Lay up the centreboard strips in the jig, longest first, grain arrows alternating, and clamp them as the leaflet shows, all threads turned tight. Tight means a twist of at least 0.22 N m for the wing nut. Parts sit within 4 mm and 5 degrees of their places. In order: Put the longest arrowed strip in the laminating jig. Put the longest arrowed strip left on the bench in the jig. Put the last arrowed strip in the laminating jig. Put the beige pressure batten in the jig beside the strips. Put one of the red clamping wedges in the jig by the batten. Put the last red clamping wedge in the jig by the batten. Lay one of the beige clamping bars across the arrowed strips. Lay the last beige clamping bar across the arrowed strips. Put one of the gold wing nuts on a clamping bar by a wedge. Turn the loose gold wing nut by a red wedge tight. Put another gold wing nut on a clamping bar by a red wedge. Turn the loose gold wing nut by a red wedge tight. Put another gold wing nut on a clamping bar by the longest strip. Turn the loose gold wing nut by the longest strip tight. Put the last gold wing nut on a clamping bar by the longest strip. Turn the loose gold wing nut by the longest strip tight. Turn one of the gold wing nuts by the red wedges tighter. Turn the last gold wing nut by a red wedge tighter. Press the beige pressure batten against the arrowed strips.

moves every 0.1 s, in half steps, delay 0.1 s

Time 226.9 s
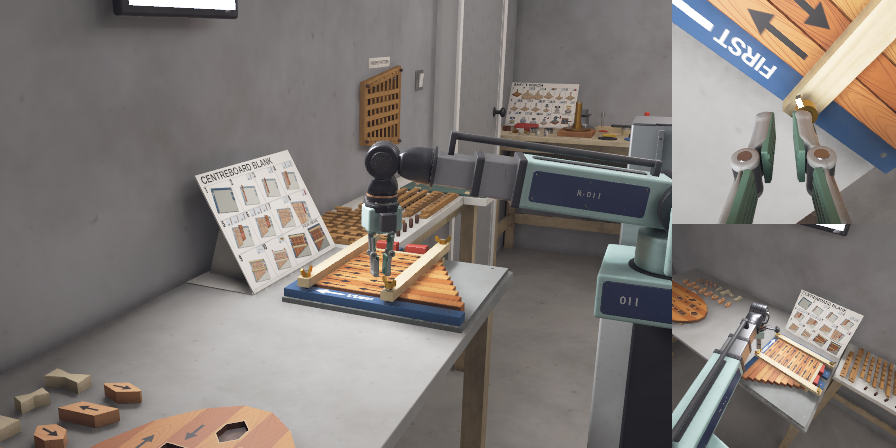C515 R519616607499600500597500523013e544562604

hold
hold
R500500500500500500487
hold
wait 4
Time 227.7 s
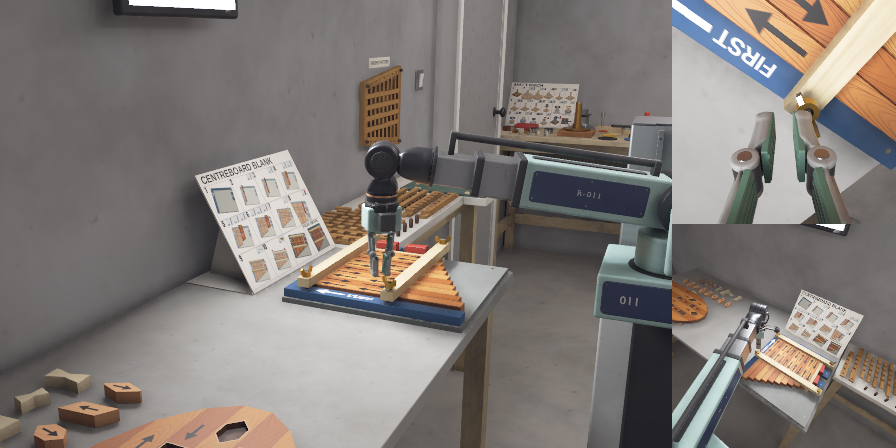C515 R519616607499600500597501523007e544562604

hold
hold
R498508499
R494522498
R491534498
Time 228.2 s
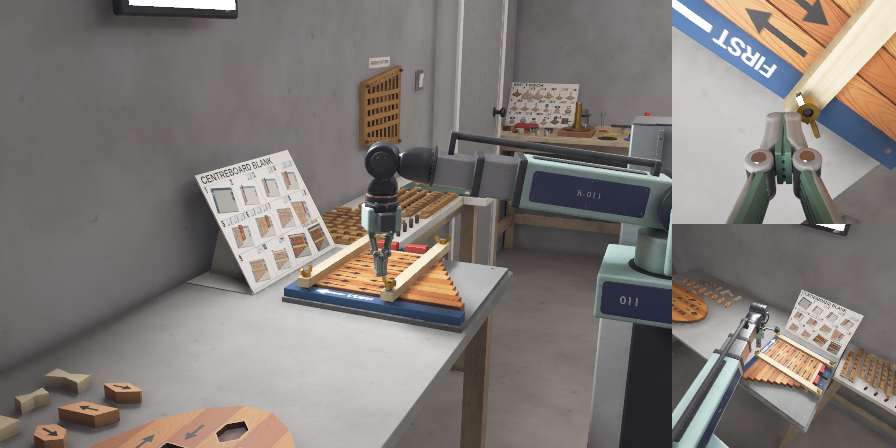C515 R519617607499600500597501523000e544563604

R493536499
R494530511
R495518532
R504508547
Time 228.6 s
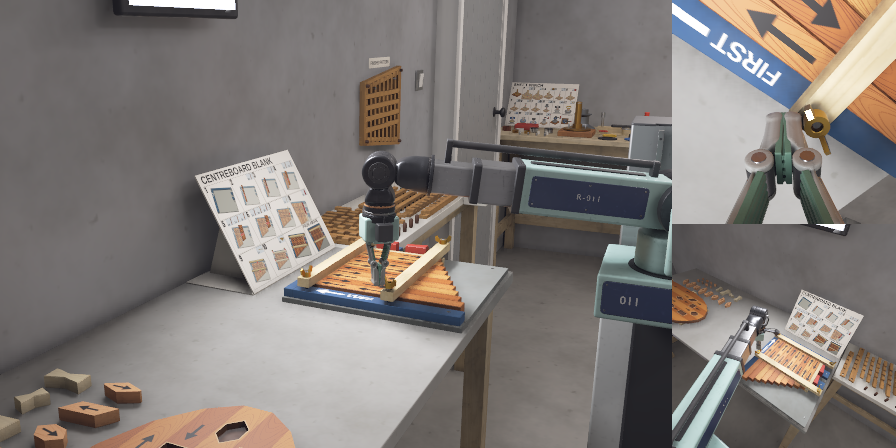C515 R518622608500600500597500523000e543568605

R525500543
R549500529
R566500517
R566500501
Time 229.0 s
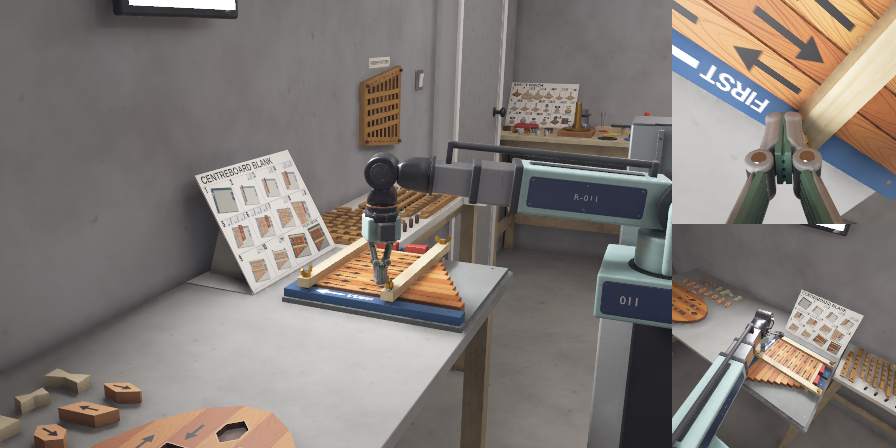C515 R522623614499600500597501523000e548568610

R548500475
R529500449
R516500433
R501500434
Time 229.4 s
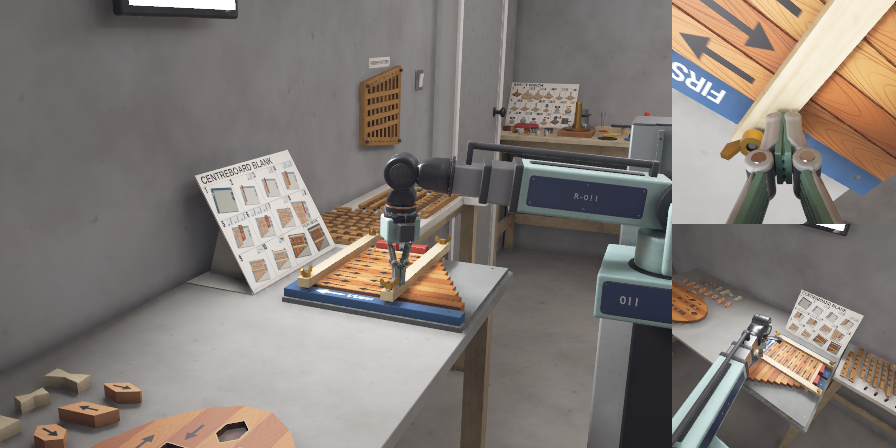C515 R530623610499600500597501523000e555568605

R476500450
R451500471
R434500483
R436500500
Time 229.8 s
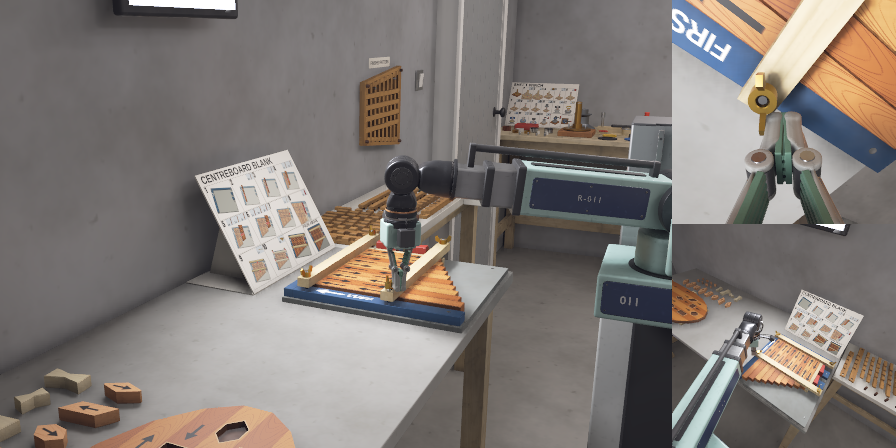C515 R526623602500600500597500523000e550568599

R452500525
R470500550
R483500566
R497500567
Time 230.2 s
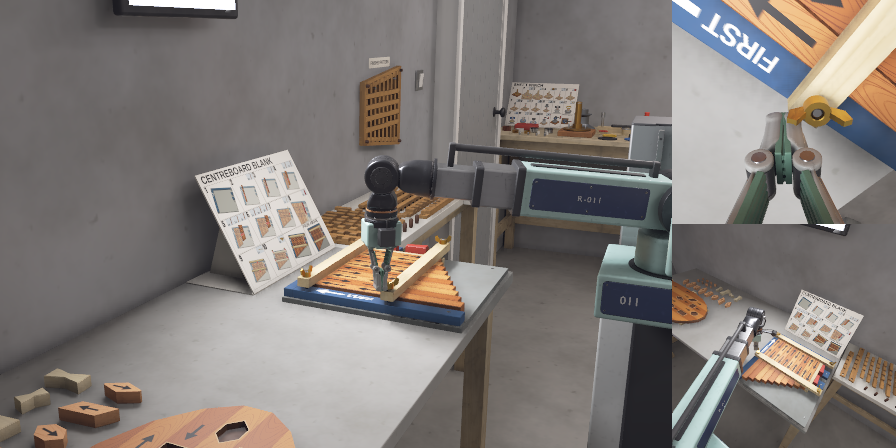C515 R518623606500600500597500523000e543568605

R524500550
R550500530
R566500517
R566500501
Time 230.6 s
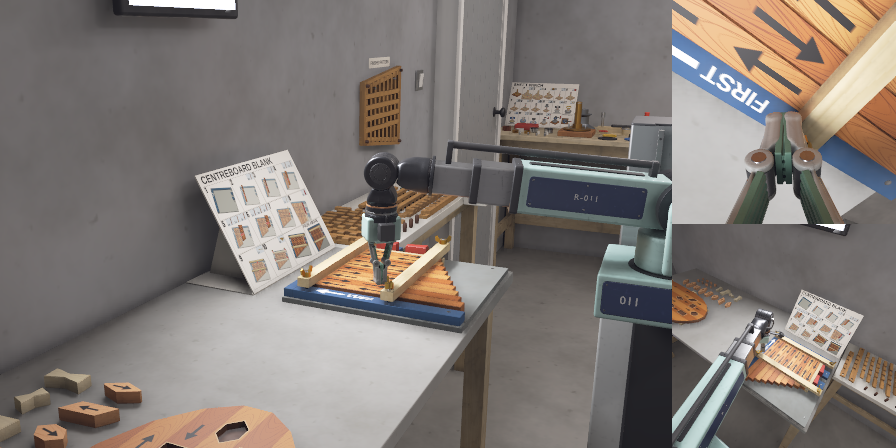C515 R522623614499600500597501523000e548568610

R550498473
R529500449
R516500433
R501500434
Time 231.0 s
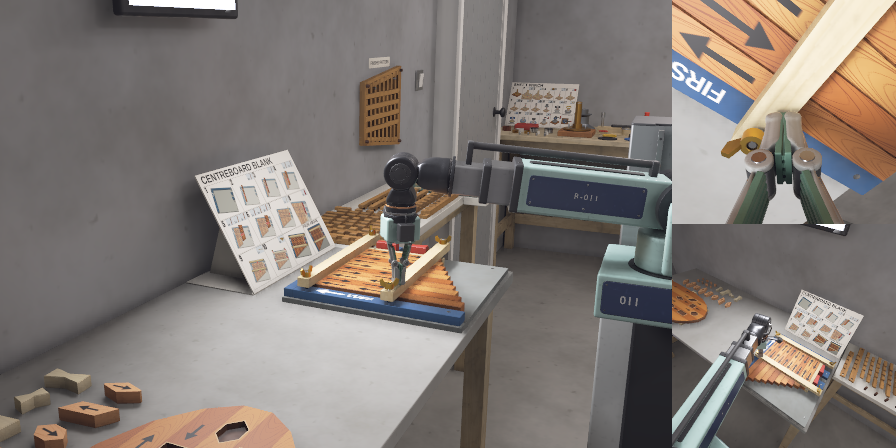C515 R530623610499600500597501523000e555568605

R478500451
R451500471
R434500483
R434500499
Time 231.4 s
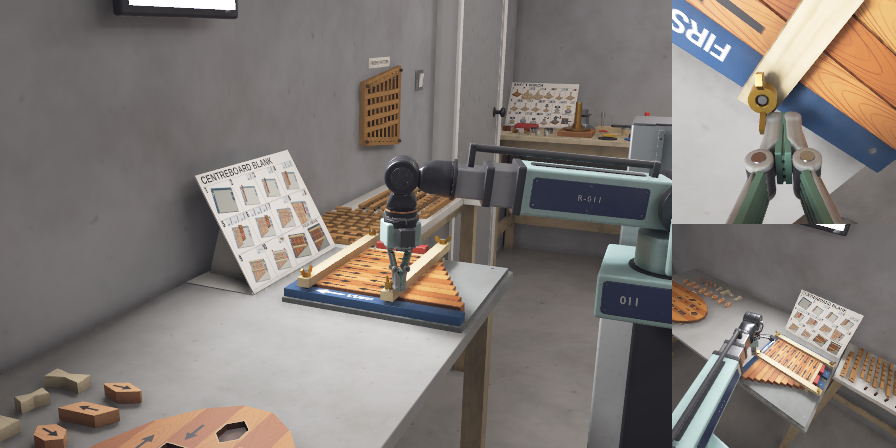C515 R526623602500600500597500523000e550568599

R452500525
R470500550
R484500567
R497500567
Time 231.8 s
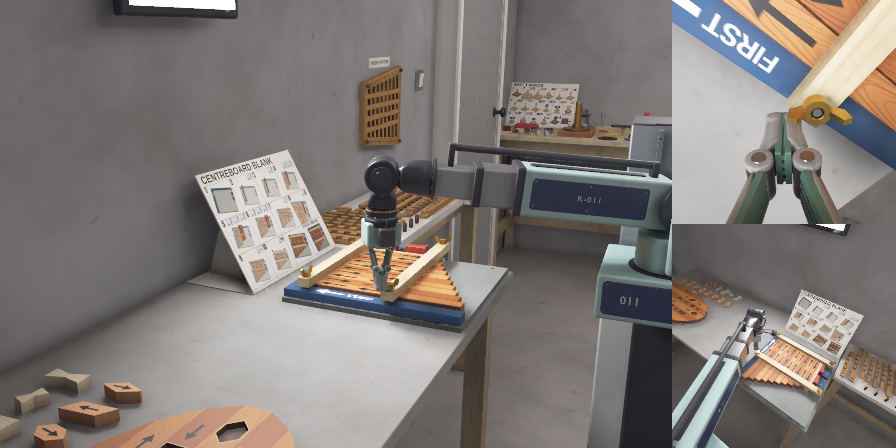C515 R518623606500600500597500523000e543568605

R524500550
R549500529
R566500517
R566500501
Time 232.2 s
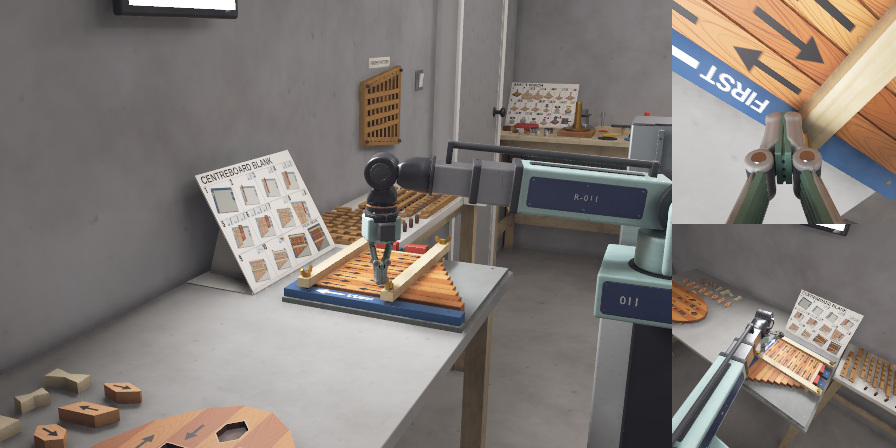C515 R522623614499600500597501523000e548568610

R550500473
R530500450
R516500433
R501500434
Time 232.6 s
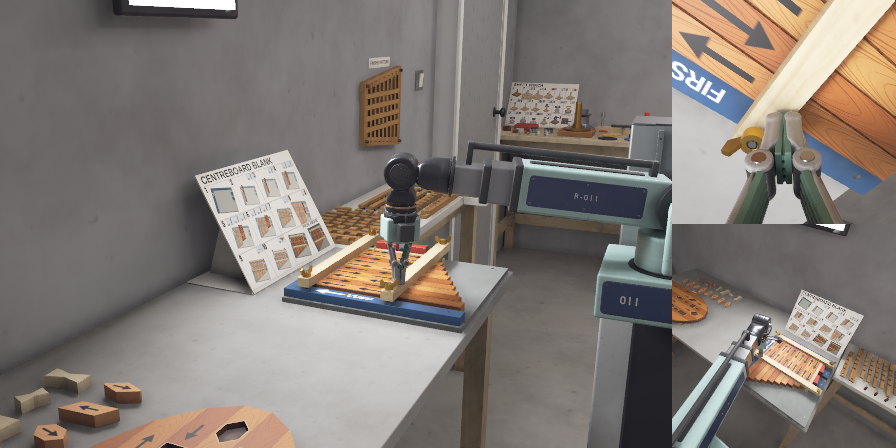C515 R530623610499600500597501523000e555568605

R476500450
R451500471
R434500483
R434500499
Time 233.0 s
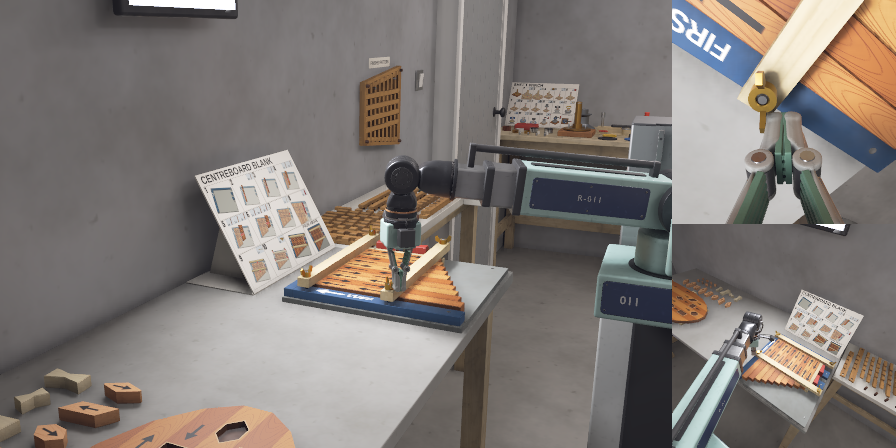C515 R526623602500600500597500523000e550568599

R452500525
R470500550
R484500567
R497500567
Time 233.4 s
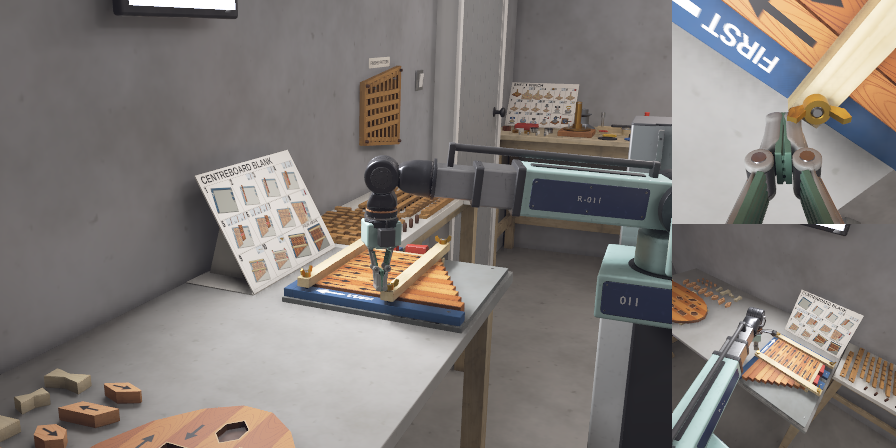C515 R518623606500600500597500523000e543568605

R524500550
R549500529
R566500517
R566500501
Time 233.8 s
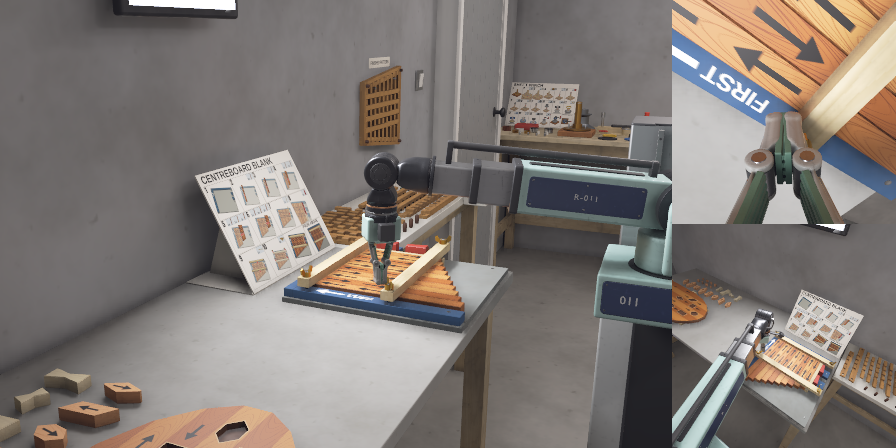C515 R522623614499600500597501523000e548568610

R550498473
R530500450
R517500434
R513490436
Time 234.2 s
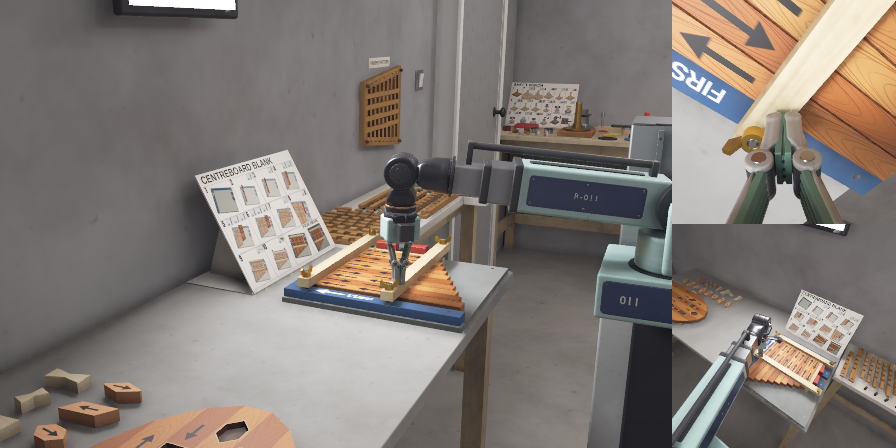C515 R530623610499600500597501523000e555568605

R508472455
R496460486
R473460514
R461472525
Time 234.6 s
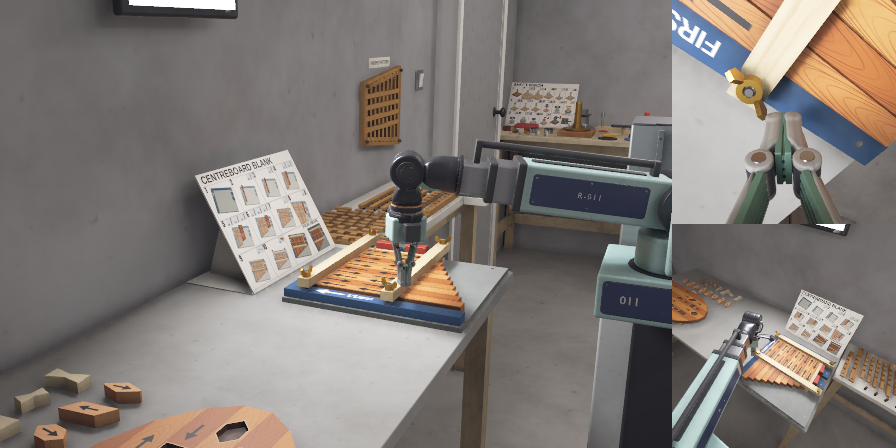C515 R531618604499600500597501523000e555564601

R470486522
hold
R497498503
hold
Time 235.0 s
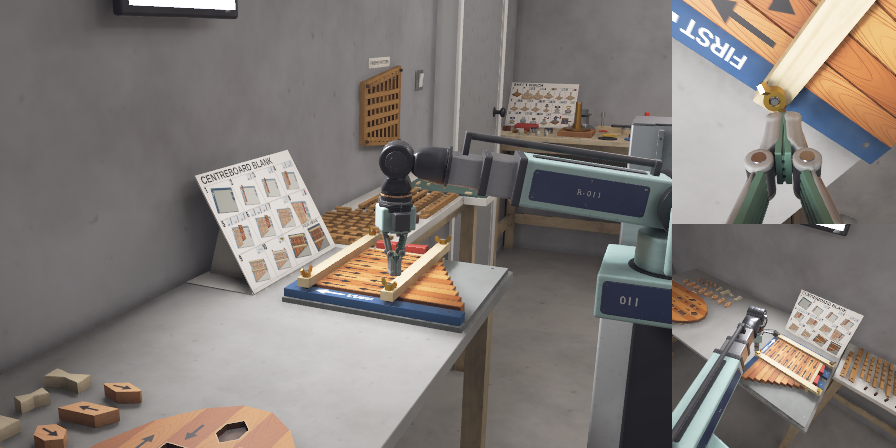C515 R526616607500600500597500523000e551562604

hold
R500500500500500500528
hold
hold
hold
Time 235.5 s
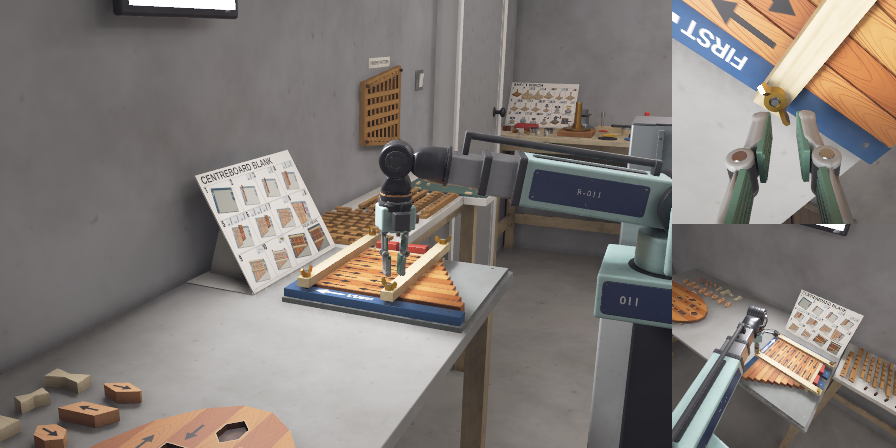C515 R526616607500600500597500523028e551562604

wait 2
R496504502500498500500
R491512505500490500500
R487518510500486500500
R488524508500488500500
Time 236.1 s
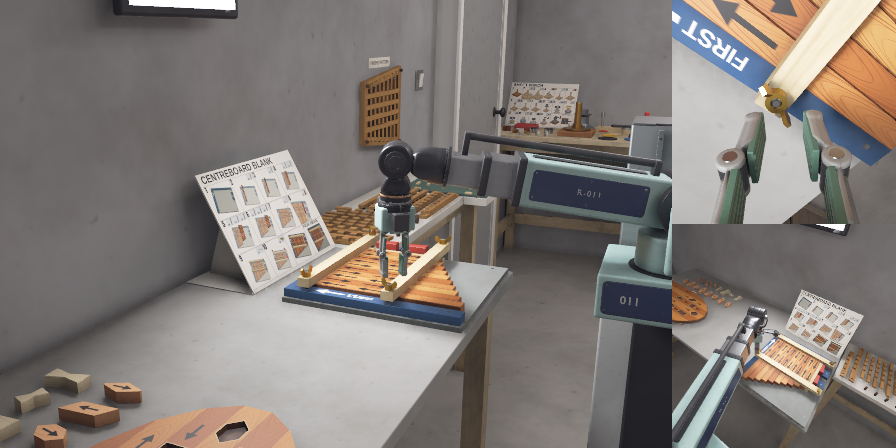C515 R525617607500600500597500526028e550563604

R493528505500492500500
R496532502
R499530502
R500520500
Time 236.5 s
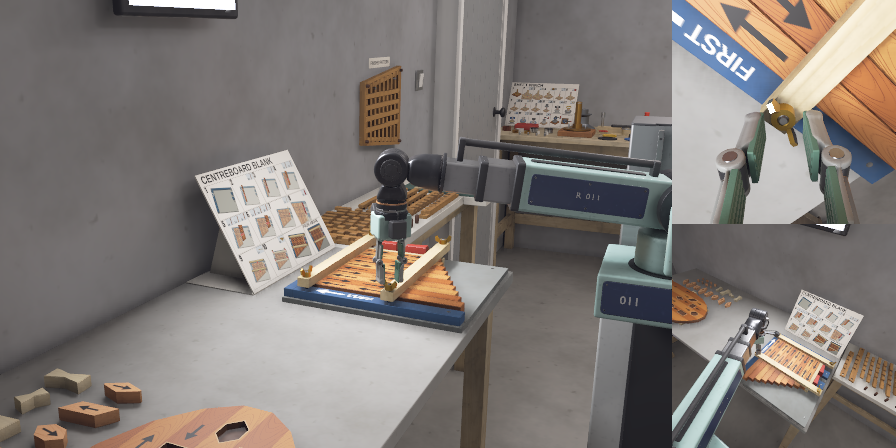C515 R524622608500600500595500530028e549568605

hold
R500502500
hold
hold
R500500500500500500480
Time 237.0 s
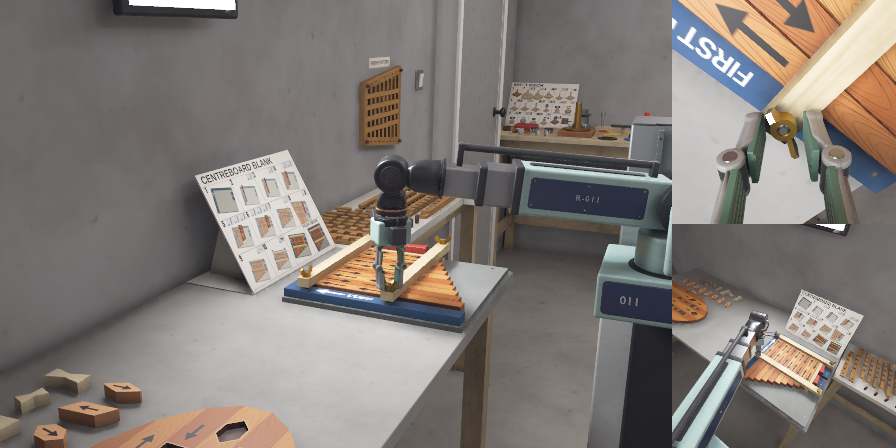C515 R524624608500600500595500530028e549569605

hold
hold
hold
hold
hold
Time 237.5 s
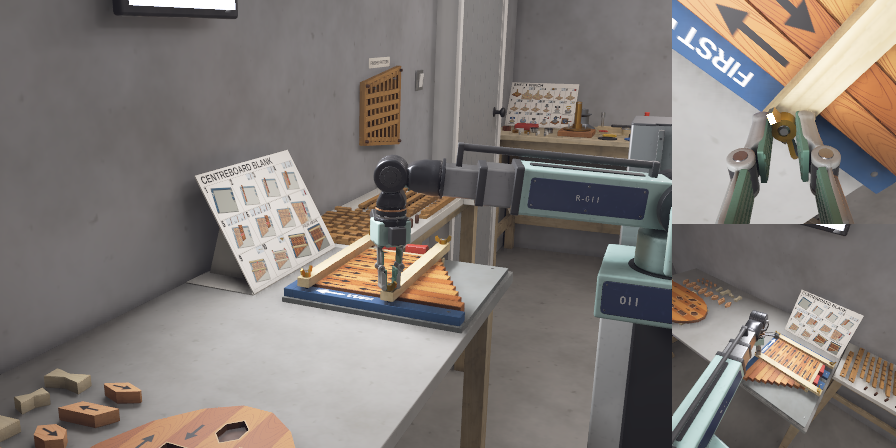C515 R524624608500600500595500530017e549569605

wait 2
R500500500500522500500
R500500500500544500500
R500500500500562500500
R500500500500566500500
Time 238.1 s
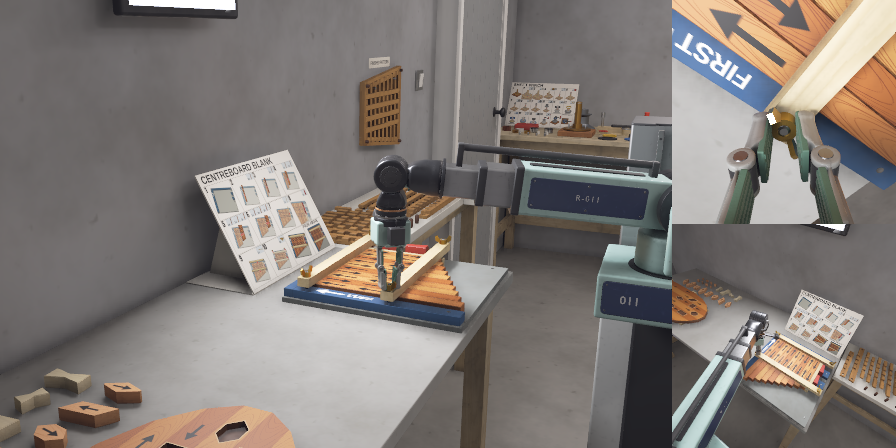C515 R524624608500600500599500516017e549569605

R500500500500568500500
R500500500500568500500
R500500500500568500500
R500500500500568500500
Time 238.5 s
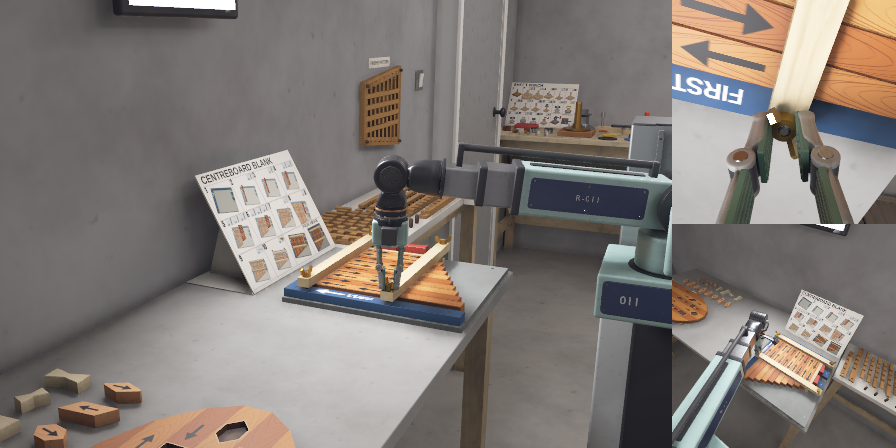C515 R524624608500600500597500476017e549569605

R500500500500568500500
R500500500500568500500
R500500500500568500500
R500500500500568500500
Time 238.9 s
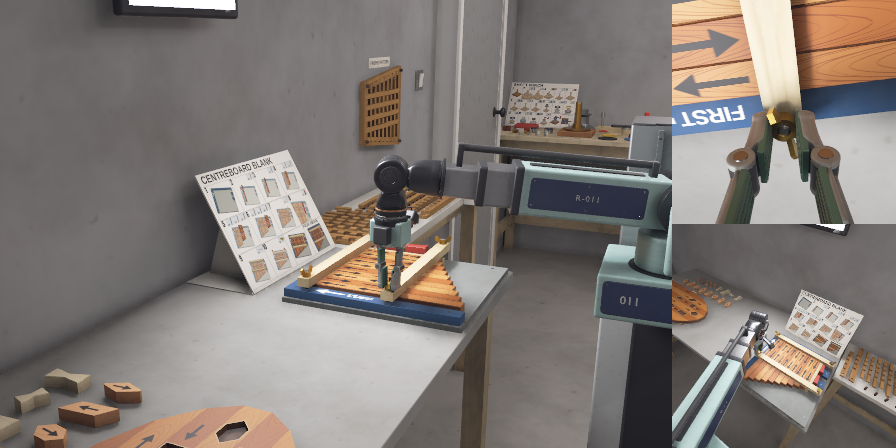C515 R524624608500600500580500441017e549569605

R500500500500570500500
R500500500500568500500
R500500500500556500500
R500500500500540500500
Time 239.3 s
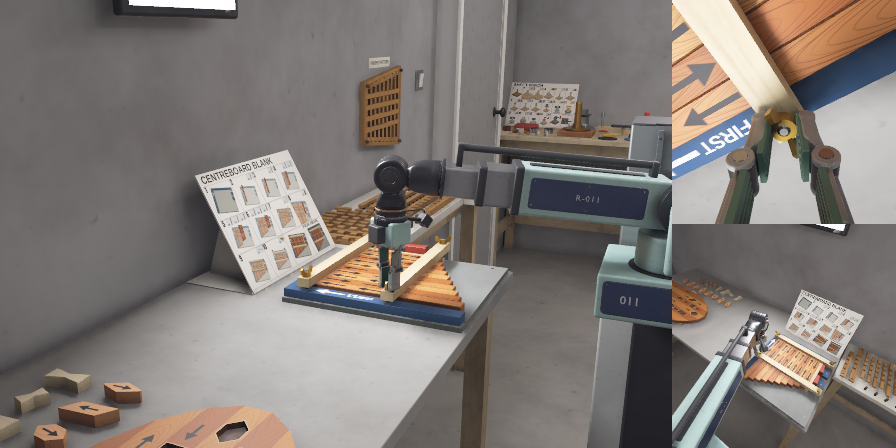C515 R524624608500600500552500415018e549569605

R500500500500500500500
hold
hold
hold
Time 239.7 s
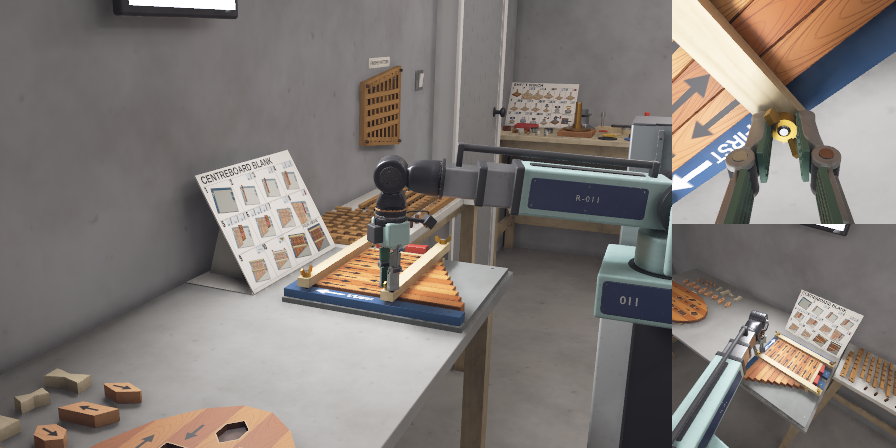C515 R524624608500600500548500412017e549569605

hold
R500500500500500500511
hold
hold
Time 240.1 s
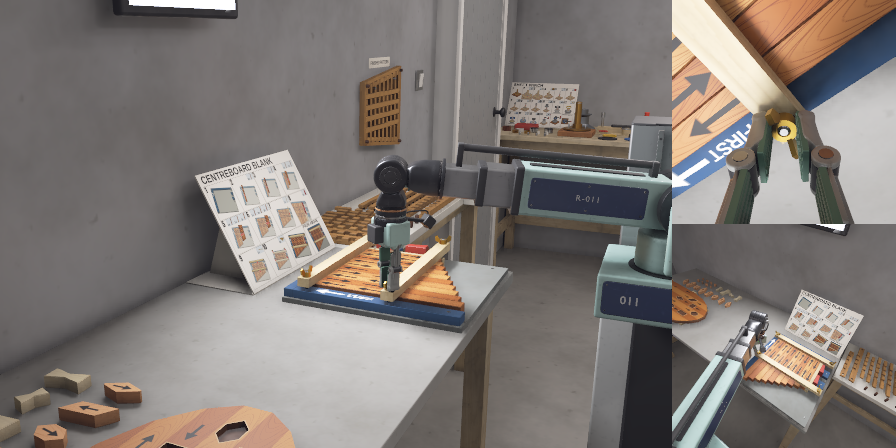C515 R524624608500600500549500413017e549569605

hold
hold
R500486500
R500464500
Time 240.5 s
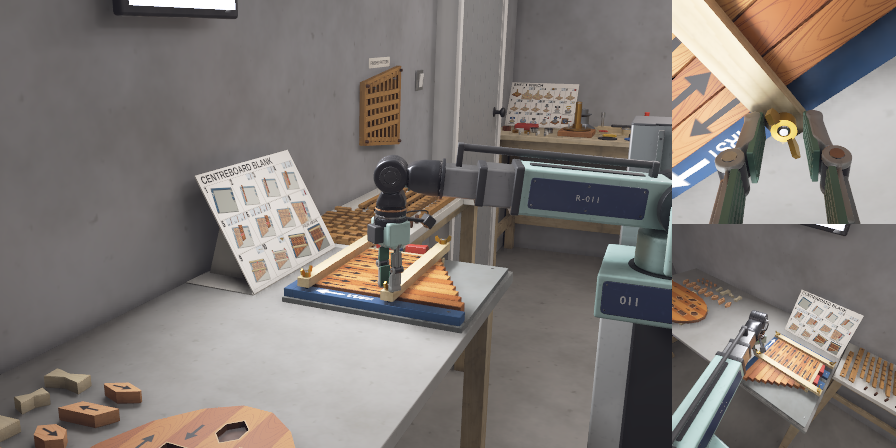C515 R524623608500600500549500413028e549568605

R509436518500486500500
R522416546500466500500
R539418583500440500500
R552434611498420499500
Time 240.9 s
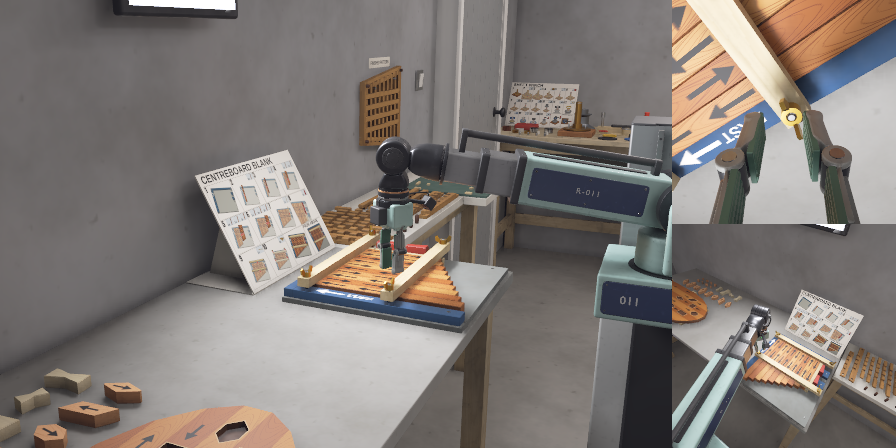C515 R527611615500600500562500422028e551558610

R561456629498406499500
R566472635500400500500
R566484638500396500500
R568492639503396500500
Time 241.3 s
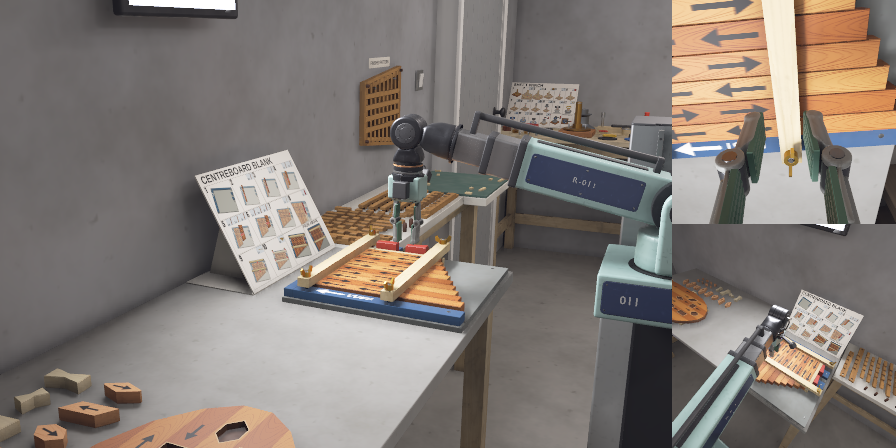C515 R537605637499600499595500467028e560553628

R566498641503396500500
R566502641503396500500
R566506641501396498500
R566510641501396498500
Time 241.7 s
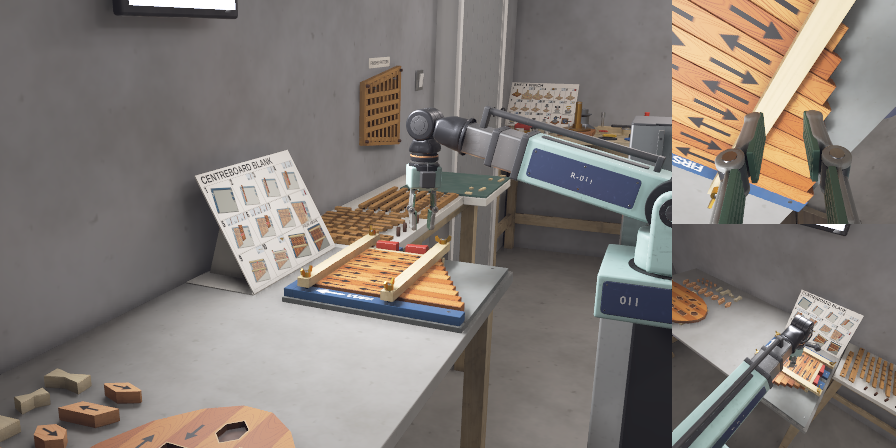C515 R548604660499600499596501527028e569553648

R566518641501398498500
R568528639503398500500
R561550626503406500500
R552574608503420500500
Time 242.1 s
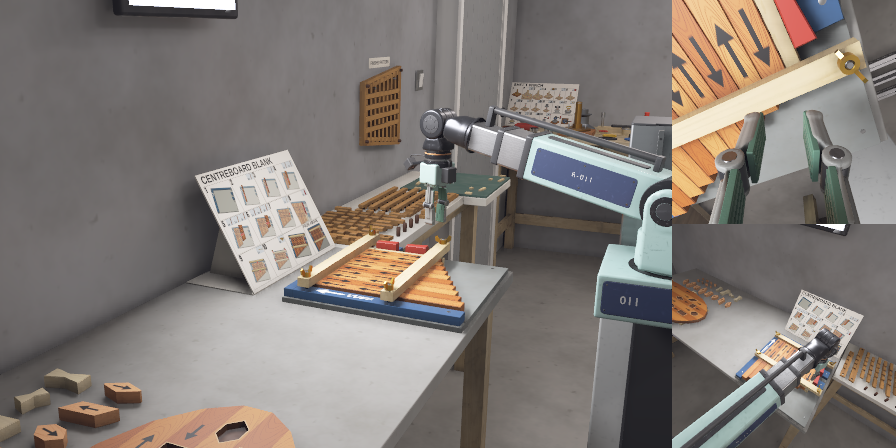C515 R559609684500600499565501576028e577556667

R537586576501444498500
R520582542
R507558516501488498500
R500532503
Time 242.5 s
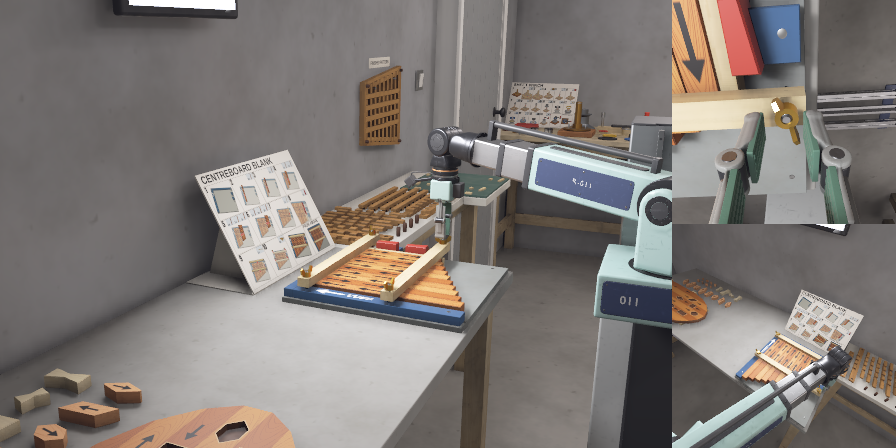C515 R564622693500600499544501590028e581567675

hold
hold
hold
R500500500502500501480
hold
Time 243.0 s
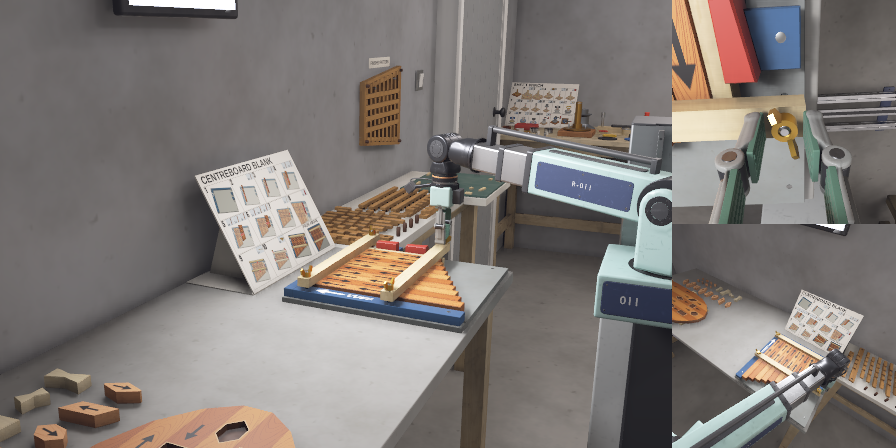C515 R564623693500600500544500590028e581568675

hold
hold
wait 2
R500500500500522500500
R500500500500544500500
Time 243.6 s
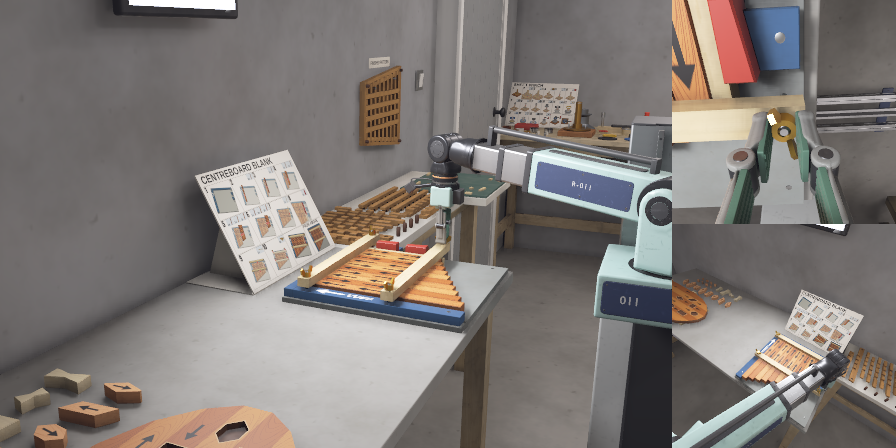C515 R564623693500600500544500590017e581568675

R500500500500562500500
R500500500500568500500
R500500500500570500500
R500500500499570502500
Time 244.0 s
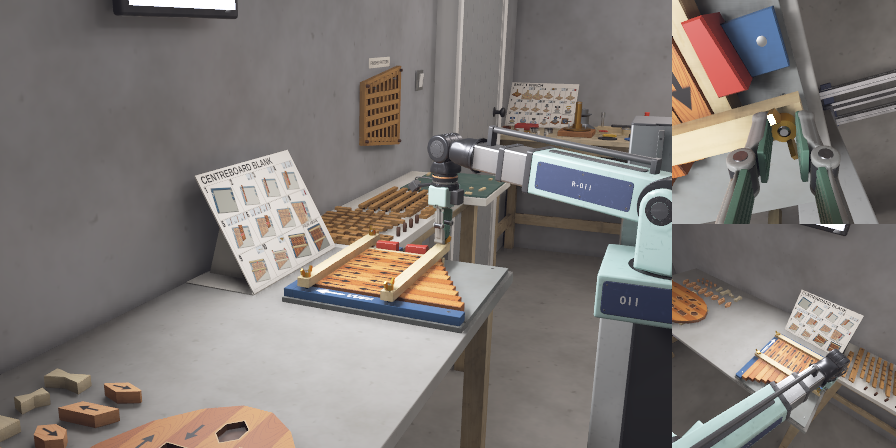C515 R564623693500600500571500570017e581568675

R500500500499568502500
R498500499500566500500
R498500499500554500500
R498500499500542500500
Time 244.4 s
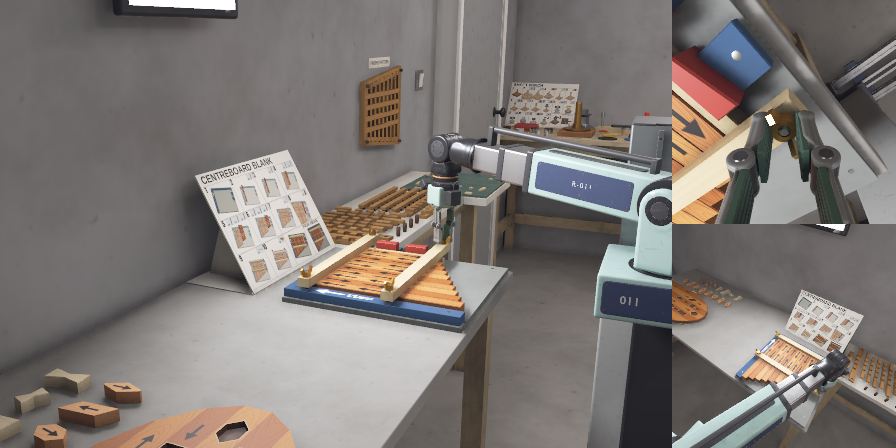C515 R564623693500600500594500535017e581568675

R498500499500530500500
R498500499500526500500
R498500499500524500500
R498500499499524502500
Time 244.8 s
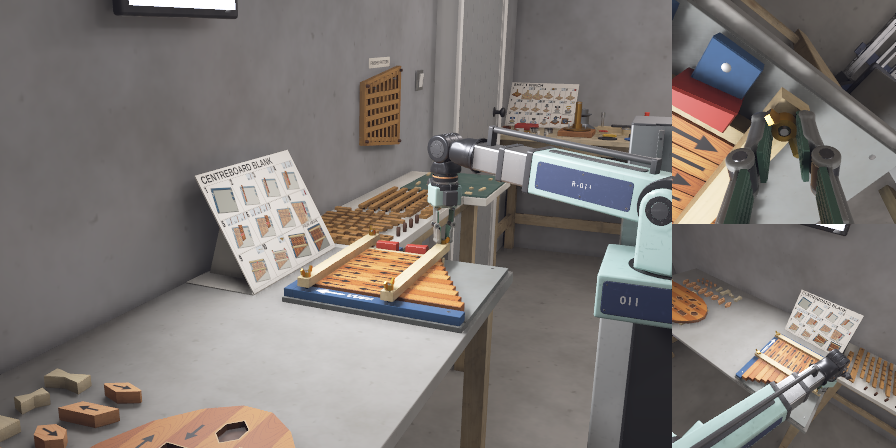C515 R564623693500600500598500521018e581568675

R498500499499524502500
R498500499499526502500
R500500500500494500500
hold
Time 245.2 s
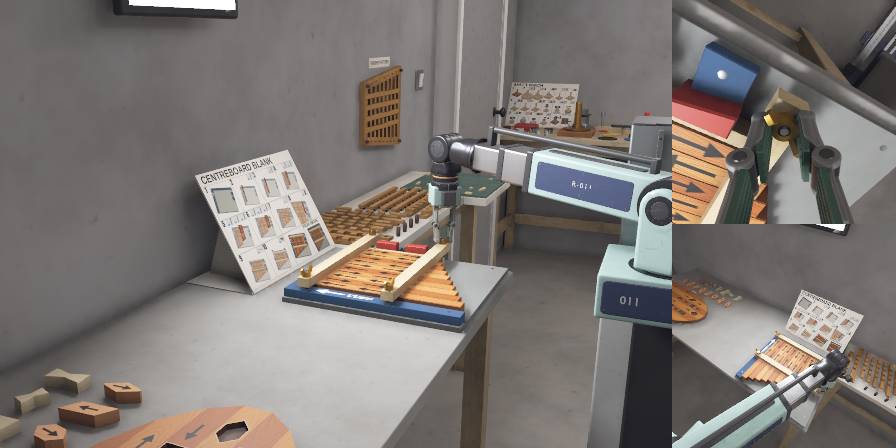C515 R564623693500600500600500509018e581568675

hold
hold
hold
R500500500500500500511
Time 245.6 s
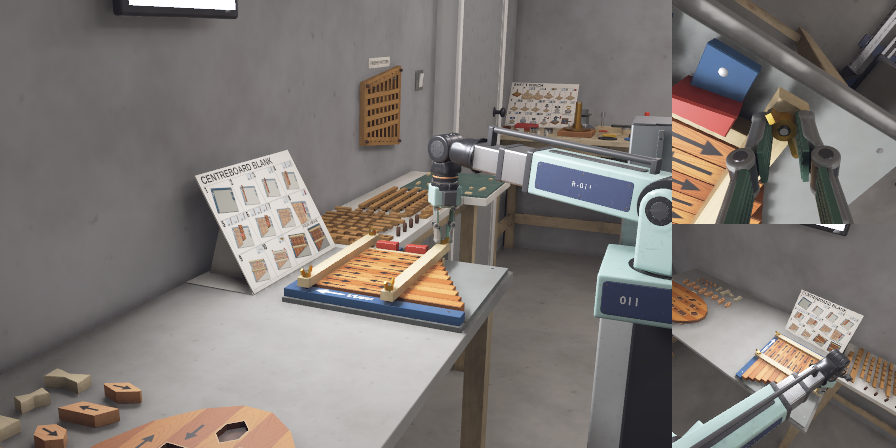C515 R564623693500600500599500516017e581568675

hold
hold
hold
R500492500
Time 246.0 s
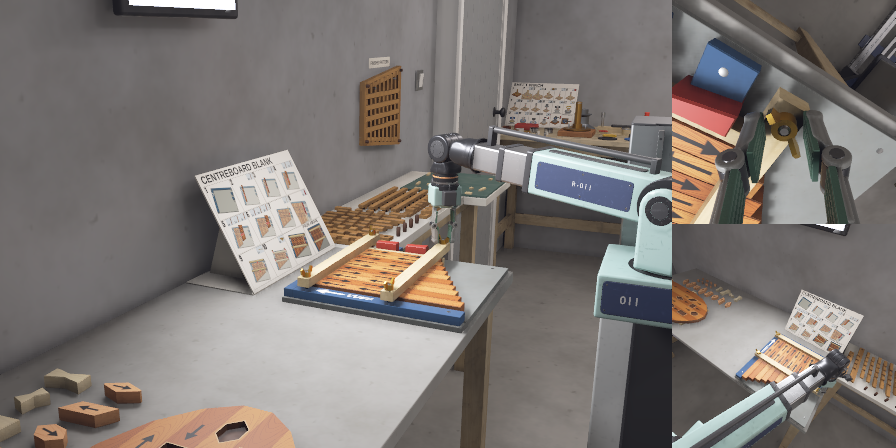C515 R564623693500600500599500516028e581568675

R500474500
R488452506500504500500
R461438517500510500500
R430438533500516500500
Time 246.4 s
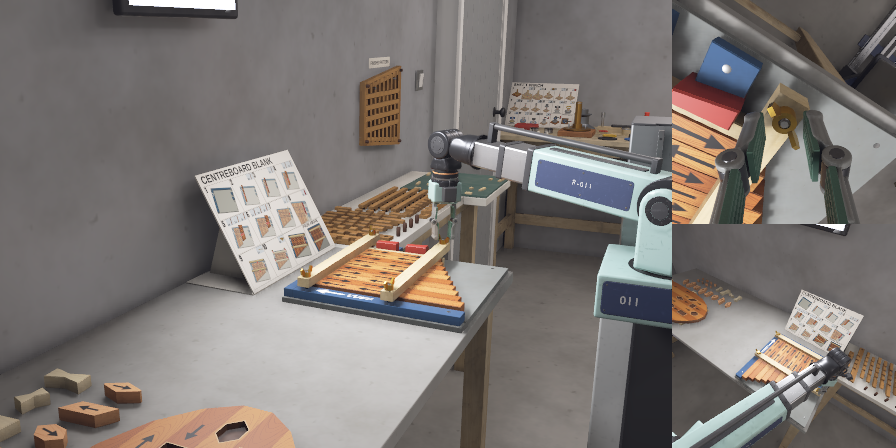C515 R563618694500600500599500515028e579563676

R404454546500522500500
R397472548500524500500
R412488542500520500500
R430496533500516500500
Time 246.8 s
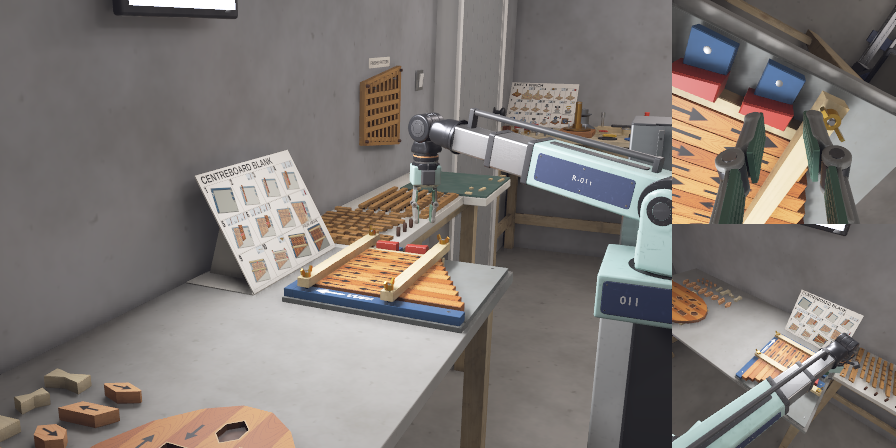C515 R548611701500600500600500502028e564557684

R443500526500514500500
R438502529500516500500
R416508540500520500500
R400520548500524500500
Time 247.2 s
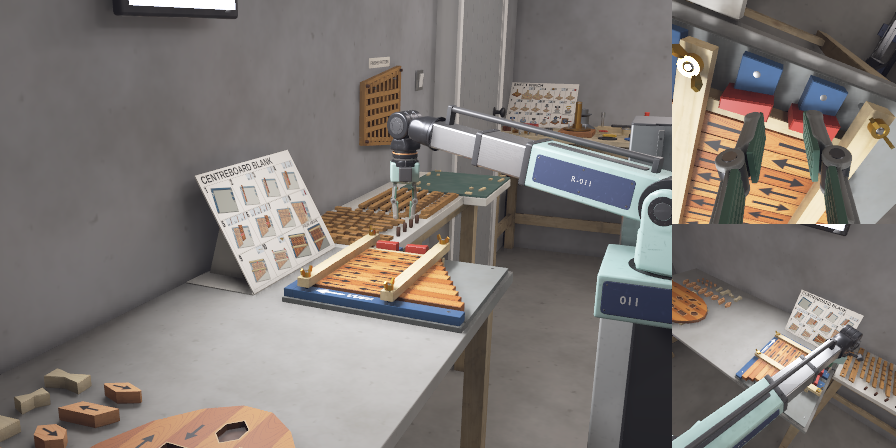C515 R537611706501600500600499493028e553557690

R400542548499522502500
R420558538500518503500
R454562522
R480554509502506501500
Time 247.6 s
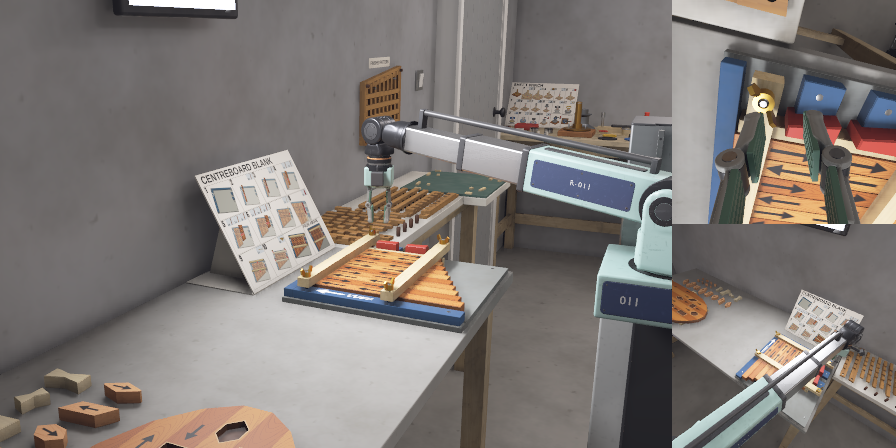C515 R521618713500600500598500481028e539564697

R494534501
hold
R500504500
hold
